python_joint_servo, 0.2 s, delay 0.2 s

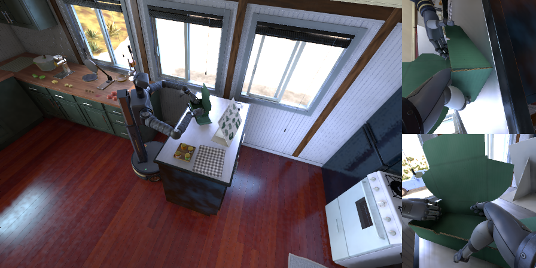R joints 87 49 -95 108 47 -24 96, 593 -45 69, 10 75 -65, 98 5 20, 96, tips 15 -19 120, 21 112 121, 4 113 122, -15 113 118, -31 116 94. L joints 68 48 -66 100 72 -46 -52, 641 146 29, 69 4 -72, -6 100 0, 5, tips 4 -38 122, 21 -57 124, 5 -58 124, -13 -58 121, -27 -58 109. Torso joints 615. Base. Camera 195 -1511 1327, 20 65 -73, 97 -25 4
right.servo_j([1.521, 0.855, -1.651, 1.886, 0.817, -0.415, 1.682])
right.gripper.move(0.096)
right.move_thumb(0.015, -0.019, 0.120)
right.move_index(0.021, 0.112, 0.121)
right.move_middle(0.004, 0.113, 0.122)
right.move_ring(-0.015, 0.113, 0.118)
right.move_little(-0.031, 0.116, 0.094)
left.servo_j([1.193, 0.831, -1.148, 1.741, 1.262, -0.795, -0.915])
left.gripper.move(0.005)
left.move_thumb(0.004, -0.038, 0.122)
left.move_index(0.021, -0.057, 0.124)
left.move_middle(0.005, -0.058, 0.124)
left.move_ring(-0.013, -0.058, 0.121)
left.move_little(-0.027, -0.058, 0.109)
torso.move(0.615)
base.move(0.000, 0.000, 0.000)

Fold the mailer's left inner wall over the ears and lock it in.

right.servo_j([1.544, 0.854, -1.662, 1.885, 0.866, -0.418, 1.666])
right.move_thumb(0.015, -0.029, 0.114)
right.move_index(0.021, 0.122, 0.114)
right.move_middle(0.004, 0.122, 0.115)
right.move_ring(-0.018, 0.124, 0.110)
right.move_little(-0.028, 0.125, 0.082)
left.servo_j([1.178, 0.832, -1.152, 1.739, 1.259, -0.777, -0.929])
left.gripper.move(0.000)
left.move_thumb(0.016, -0.062, 0.113)
left.move_index(0.020, -0.048, 0.120)
left.move_middle(0.005, -0.053, 0.122)
left.move_ring(-0.012, -0.054, 0.119)
base.move(0.000, 0.000, 0.001)
